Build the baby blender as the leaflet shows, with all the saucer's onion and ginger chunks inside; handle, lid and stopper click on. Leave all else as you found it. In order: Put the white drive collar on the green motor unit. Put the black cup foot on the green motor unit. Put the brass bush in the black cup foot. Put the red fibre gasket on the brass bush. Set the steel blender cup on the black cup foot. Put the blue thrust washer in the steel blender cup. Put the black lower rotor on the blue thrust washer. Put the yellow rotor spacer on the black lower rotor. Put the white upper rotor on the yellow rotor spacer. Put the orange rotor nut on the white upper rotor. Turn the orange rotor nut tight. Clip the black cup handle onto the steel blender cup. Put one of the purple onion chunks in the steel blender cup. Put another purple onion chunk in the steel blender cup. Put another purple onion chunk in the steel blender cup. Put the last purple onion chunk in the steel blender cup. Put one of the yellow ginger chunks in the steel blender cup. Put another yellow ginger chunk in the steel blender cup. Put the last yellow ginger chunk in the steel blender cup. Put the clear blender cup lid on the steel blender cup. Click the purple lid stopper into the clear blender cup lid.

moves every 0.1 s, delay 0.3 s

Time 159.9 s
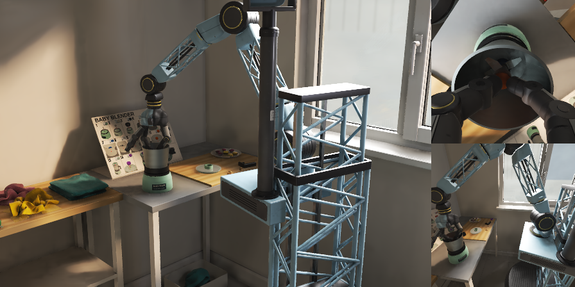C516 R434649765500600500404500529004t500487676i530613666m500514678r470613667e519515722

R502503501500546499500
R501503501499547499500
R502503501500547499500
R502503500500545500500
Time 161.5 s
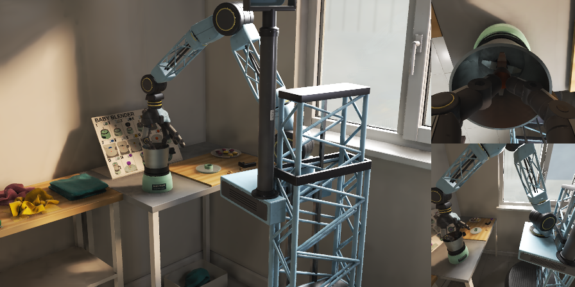C516 R434649766500600500590500543004t500486676i530613666m500513678r470613667e514514714

R500503499500537500500e499501501
R500503499500537500500e500501503
R501503500500535500500
R500503500500525500500
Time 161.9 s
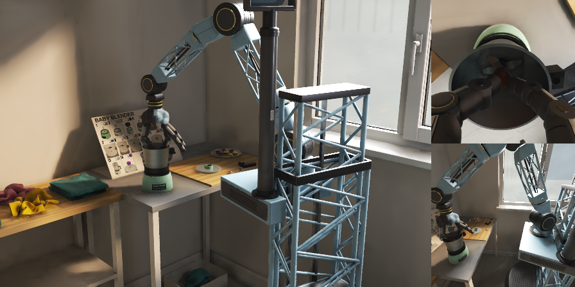C516 R435649766500600500600500490004t500486676i530613666m500513678r470613667e514514713

R500503500500512500500
hold
hold
R500501500i500501500m500493498r500501499
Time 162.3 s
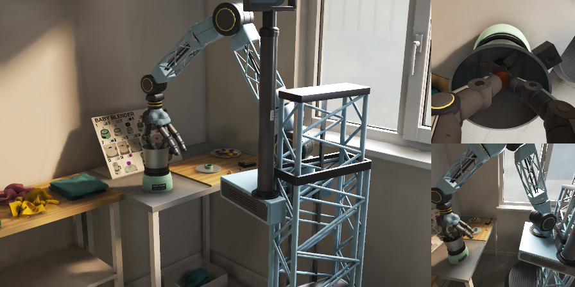C516 R435649765500600500590500456004t500486676i530613666m500513678r470613667e514514712

R500500500t500502498i500504497m500496498r500504497
Rt500498499i500509493m500501500r500509493
R500499501500498500500t500495499i500510492m500503500r500511491
R500499501500488500500t500495500i500508493m500504501
R500500500500477500500
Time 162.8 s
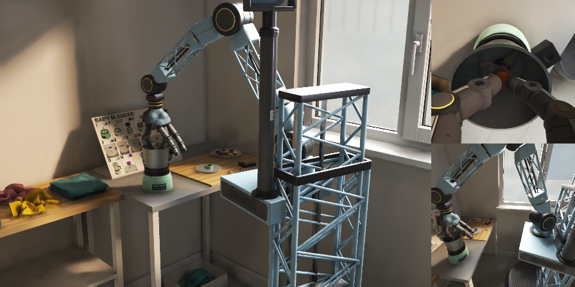C516 R435649765500600500589500455004t500486676i530616664m500513677r470616664e514514712

R500500500500466500500
R499500500499458500500i500505496
R499500501499455500500i500505496e507500514
R500500501500455500500
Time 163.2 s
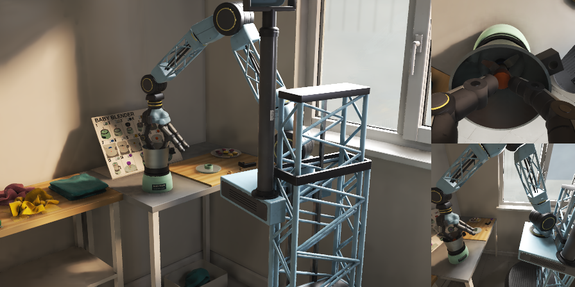C516 R435649766500600500600500493012t500481676i530620661m500517678r470624657e515514714

R500500500500455500500
R499500499500454500500
R499500500499454500500
R500500500499455500500
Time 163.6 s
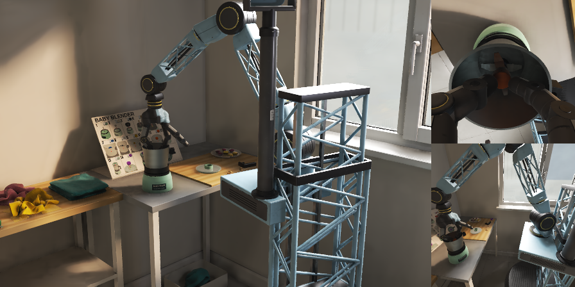C516 R434649766500600500582499557012t500481676i530625657m500517678r470625657e518514719

R500500500500455500500
R499500499500455500500
R499500499499455500500
R500500499499454500500e508502515
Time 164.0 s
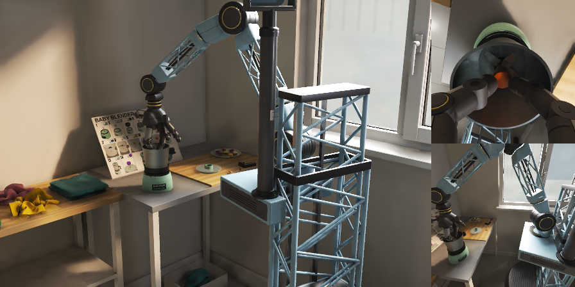C516 R434649766500600500536500593012t500481676i530625657m500517678r470625657e520515723

R501500499500454500500
R501500499500455500500
R500500499499455500500
R500500500499455500500
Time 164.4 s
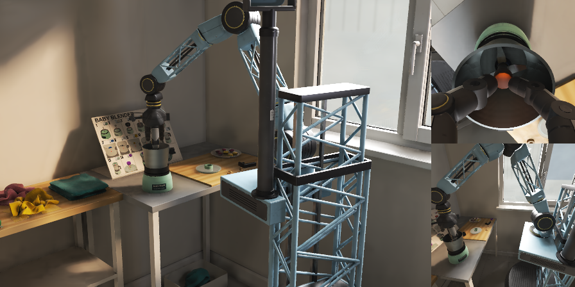C516 R434649765500600500470500595012t500481676i530625657m500517678r470625657e523515729

R500500500499454500500
R500500499500453500500
R501500500500453500500
R502500499499453500500e509505517
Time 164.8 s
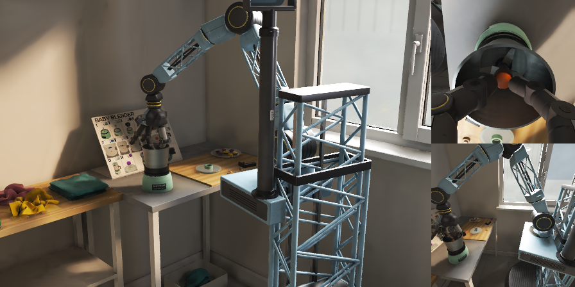C516 R434649765500600500417500555013t500481676i530625657m500517678r470625657e525516734

R501500499499453500500
R501501500500453500500
R501500500500453500500
R501500500500452500500e509508521
